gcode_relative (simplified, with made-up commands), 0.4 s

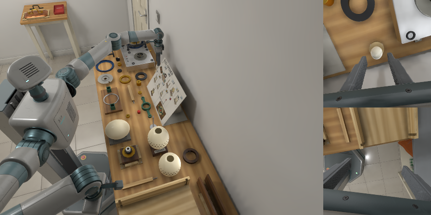R 409 -427 325, 0 0 -100, 0 -100 0, 128. L 581 765 116, 0 0 -100, -18 98 0, 52. Base. Camera 619 -641 1166, 0 65 -76, 100 2 2

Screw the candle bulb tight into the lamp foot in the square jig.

T2 G91 G1 X-0.5 Y-0.6 Z-44.4
